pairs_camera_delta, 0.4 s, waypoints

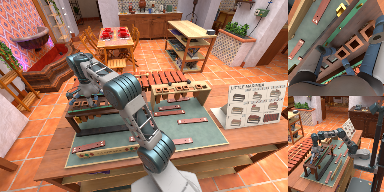R -287 42 698, 0 73 68, -14 -67 73, 33, tips 0 -12 158, 126 0 136, 0 40 158, -126 0 136. Base. Head -8 43. Camera 723, 0 -73 -68

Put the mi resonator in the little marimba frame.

position x=+0 y=+0 z=+0 grip=+22 thumb thumb_x=+0 thumb_y=-11 thumb_z=-2 index index_x=+0 index_y=+0 index_z=+0 middle middle_x=+0 middle_y=+12 middle_z=+0 ring ring_x=+0 ring_y=+0 ring_z=+0 | base forward=+0 left=+0 turn_left=+0.0
